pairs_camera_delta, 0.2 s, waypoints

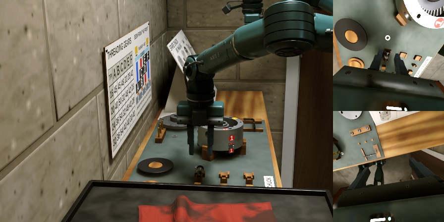R 282 -205 1520, 3 96 29, 17 -29 94, 110. L 85 96 1132, 3 96 29, 99 2 -15, 34. Base. Camera 505, -3 -95 -30

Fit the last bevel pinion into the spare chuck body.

R: position x=+0 y=+0 z=+0 | L: position x=+0 y=+6 z=+2 rotation rx=+0.0 ry=-0.2 rz=+0.1 | base forward=+0 left=+0 turn_left=+0.0
